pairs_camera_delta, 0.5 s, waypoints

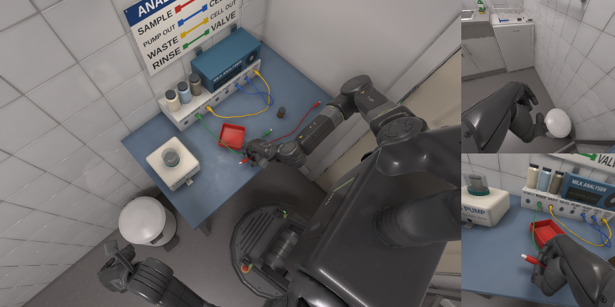R 64 25 1004, -37 52 77, -51 -81 30, 0, tips 18 35 106, 19 54 107, 6 43 72, -10 40 64, -21 39 58. L -302 274 704, -25 -21 95, 78 -62 8, 9, tips 18 -30 107, 17 -65 108, 6 -44 74, -10 -40 66, -21 -39 60. Base. Camera 958, 1 -38 -93

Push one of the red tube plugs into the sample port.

R: position x=-60 y=-28 z=-43 rotation rx=-4.6 ry=+8.1 rz=+18.9 thumb thumb_x=+0 thumb_y=+5 thumb_z=-3 index index_x=+1 index_y=-4 index_z=-3 middle middle_x=+0 middle_y=+0 middle_z=-6 ring ring_x=+0 ring_y=+0 ring_z=-6 little little_x=+1 little_y=+1 little_z=-4 | L: position x=-1 y=+0 z=+0 rotation rx=+0.1 ry=+0.0 rz=+0.0 grip=+1 thumb thumb_x=+0 thumb_y=+1 thumb_z=+0 index index_x=-1 index_y=-1 index_z=+0 middle middle_x=+0 middle_y=+0 middle_z=+0 ring ring_x=+0 ring_y=-1 ring_z=+0 little little_x=+0 little_y=+0 little_z=-2 | base forward=+0 left=+0 turn_left=+0.0
